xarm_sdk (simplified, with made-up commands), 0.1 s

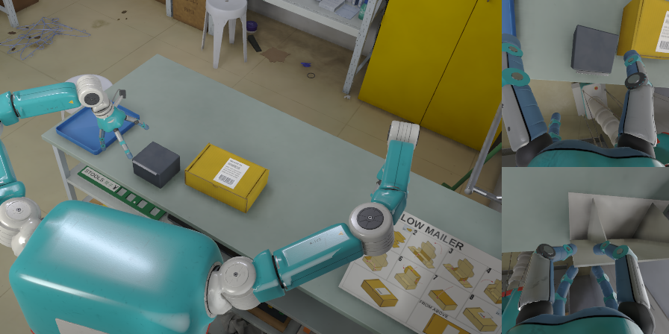R 433 -592 1059, -27 -11 -96, -81 -51 28, 36, tips 0 -25 123, 24 0 123, 0 24 123, -26 0 123. L 494 217 998, 21 -28 -94, 56 -75 35, 126, tips 0 73 123, 96 0 109, 0 -73 123, -96 0 108. Base. Camera -482 -346 2072, 67 11 -73, 25 -96 9
right.set_servo_cartesian([433.0, -592.2, 1059.3, 163.5, 2.6, -59.0])
right.set_gripper_position(242)
right.move_thumb(0.0, -25.4, 122.8)
right.move_index(24.5, 0.0, 123.1)
right.move_middle(0.0, 23.9, 123.2)
right.move_ring(-25.7, 0.0, 122.8)
left.set_servo_cartesian([494.1, 217.4, 997.6, 159.7, -0.3, 36.9])
left.set_gripper_position(850)
left.move_thumb(0.0, 73.2, 123.3)
left.move_index(95.5, 0.0, 108.5)
left.move_middle(0.0, -73.2, 123.4)
left.move_ring(-96.3, 0.0, 108.2)
base.move(0.0, 0.0, 0.0)

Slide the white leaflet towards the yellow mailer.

right.set_servo_cartesian([424.8, -615.9, 1058.4, 163.4, 2.5, -59.0])
right.set_gripper_position(151)
right.move_thumb(0.0, -20.9, 121.7)
right.move_index(19.1, 0.0, 121.0)
right.move_middle(0.0, 17.9, 121.1)
right.move_ring(-19.1, 0.0, 121.3)
left.set_servo_cartesian([494.1, 217.5, 997.6, 159.7, -0.3, 36.9])
left.move_thumb(0.0, 73.5, 122.8)
left.move_index(95.5, 0.0, 108.3)
left.move_middle(0.0, -73.0, 123.4)
left.move_ring(-96.4, 0.0, 108.1)
